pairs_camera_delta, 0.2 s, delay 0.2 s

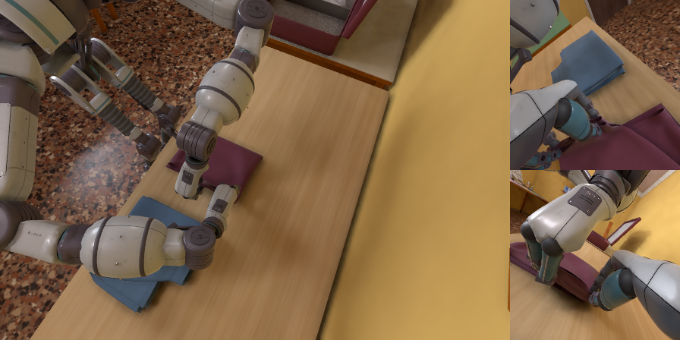R -90 93 865, 10 6 99, 40 -91 1, 0, tips 20 49 154, 26 70 155, 5 66 155. L -199 47 879, 8 13 99, 40 -91 8, 0, tips 20 -45 154, 31 -64 155, 4 -63 155. Base. Camera 1699, 5 -40 -91

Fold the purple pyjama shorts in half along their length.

R: position x=+0 y=+2 z=+3 rotation rx=+0.4 ry=-0.2 rz=+0.1 thumb thumb_x=+6 thumb_y=+38 thumb_z=-18 index index_x=+3 index_y=-25 index_z=-11 middle middle_x=+2 middle_y=-13 middle_z=-7 | L: position x=-3 y=+2 z=+2 rotation rx=-0.2 ry=+0.0 rz=+0.1 grip=+1 thumb thumb_x=+7 thumb_y=-43 thumb_z=-19 index index_x=-3 index_y=+26 index_z=-13 middle middle_x=+2 middle_y=+13 middle_z=-7 | base forward=+0 left=+0 turn_left=+0.0
